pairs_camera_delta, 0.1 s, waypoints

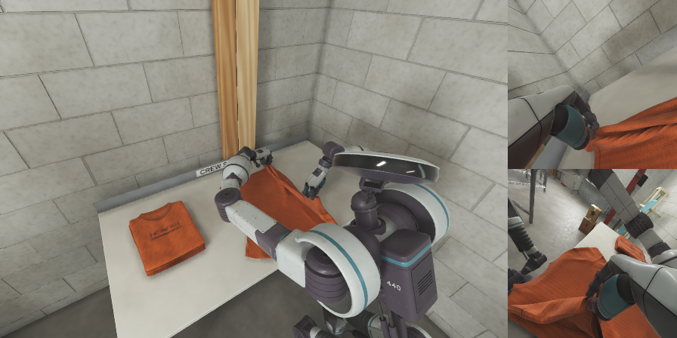R 306 137 1208, 2 76 65, -82 38 -42, 0, tips 22 52 151, 31 68 154, 6 66 153. L 93 -39 1567, 27 52 81, -63 73 -26, 0, tips 21 -57 149, 31 -67 154, 6 -65 151. Base. Camera 1004, 2 -79 -61

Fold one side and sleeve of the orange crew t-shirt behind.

R: position x=-23 y=+20 z=-5 rotation rx=+0.4 ry=-0.1 rz=-0.4 thumb thumb_x=+2 thumb_y=+17 thumb_z=-7 index index_x=-1 index_y=-14 index_z=-6 middle middle_x=+0 middle_y=-4 middle_z=-2 | L: position x=-7 y=+3 z=-4 rotation rx=+1.9 ry=+1.8 rz=-1.5 thumb thumb_x=+3 thumb_y=-13 thumb_z=-6 index index_x=-2 index_y=+13 index_z=-6 middle middle_x=+0 middle_y=+0 middle_z=+0 | base forward=+0 left=+0 turn_left=+0.0
